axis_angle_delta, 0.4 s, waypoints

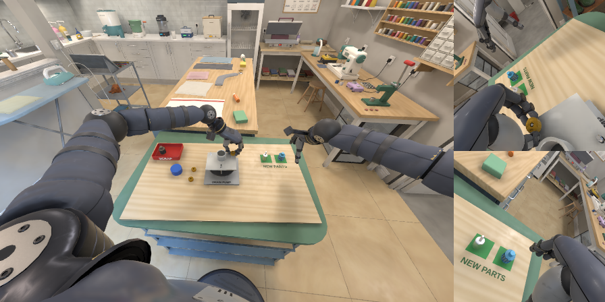R 670 -71 167, 0 -1 -100, 97 24 0, 96, tips 15 -12 123, 21 106 124, 4 106 125, -13 107 122, -28 104 102. L 590 190 133, 0 1 -100, -39 92 1, 15, tips 14 -32 124, 24 -63 125, 6 -61 125, -9 -40 59, -21 -39 53. Base. Head 22 46. Camera 124 31 646, 65 26 -72, 38 -93 0

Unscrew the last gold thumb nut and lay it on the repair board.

right position: 0.0 -0.1 0.0
left position: -0.1 -0.1 0.1; rotation: -0.01 0.01 1.00 27.6; gripper: 0.1; thumb: 0.3 -1.6 -0.5; index: -0.2 0.9 -0.3; middle: 0.0 0.7 -0.3; ring: -0.1 -0.1 -0.1; little: 0.0 -0.1 -0.1
base: 0.0 0.0 0.0
